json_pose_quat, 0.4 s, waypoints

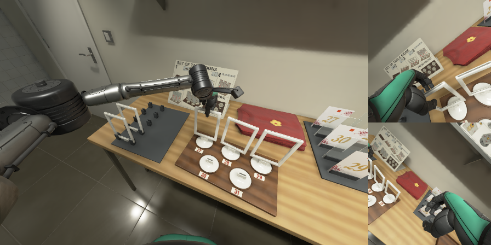R 239 -471 454, 1 0 -100, 98 -21 1, 22, tips 15 28 124, 24 65 125, 6 65 125, -10 40 66, -21 39 59. L 546 -65 222, 8 -3 -100, -94 33 -8, 26, tips 15 -26 124, 24 -68 125, 7 -67 125, -10 -39 64, -21 -38 59. Base. Head 4 41. Camera 98 6 567, 73 6 -68, 8 -100 0
{"right": {"position": [0.239, -0.471, 0.454], "rotation": [0.002, 0.778, 0.628, 0.004], "gripper": 0.022, "thumb": [0.015, 0.028, 0.124], "index": [0.024, 0.065, 0.125], "middle": [0.006, 0.065, 0.125], "ring": [-0.010, 0.040, 0.066], "little": [-0.021, 0.039, 0.059]}, "left": {"position": [0.546, -0.065, 0.222], "rotation": [0.023, -0.576, 0.816, -0.033], "gripper": 0.026, "thumb": [0.015, -0.026, 0.124], "index": [0.024, -0.068, 0.125], "middle": [0.007, -0.067, 0.125], "ring": [-0.010, -0.039, 0.064], "little": [-0.021, -0.038, 0.059]}, "base": [0.000, 0.000, 0.000], "head": [0.076, 0.719]}

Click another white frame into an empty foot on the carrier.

{"right": {"index": [0.024, 0.065, 0.126], "middle": [0.006, 0.066, 0.125]}, "left": {"position": [0.558, -0.060, 0.218], "rotation": [-0.028, -0.539, 0.841, -0.021], "gripper": 0.027, "middle": [0.006, -0.068, 0.125], "ring": [-0.010, -0.041, 0.066], "little": [-0.021, -0.039, 0.059]}}
